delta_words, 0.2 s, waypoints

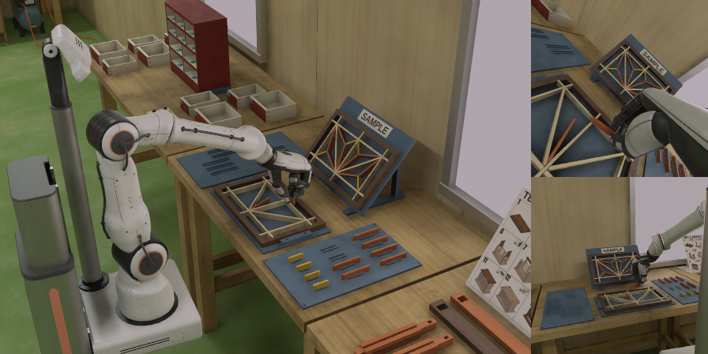R 51 1162 1830, 11 99 2, 76 -10 64, 0, tips 21 55 176, 34 76 177, 10 76 178, -14 61 79, -31 59 72. Base. Camera 1233, -1 51 86, 100 2 0

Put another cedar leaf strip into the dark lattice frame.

R left 20 down 1 away 27 tipnear 1 cw 10 open 1t503530488i497487495m498484492r500500500l501499500 B500500500
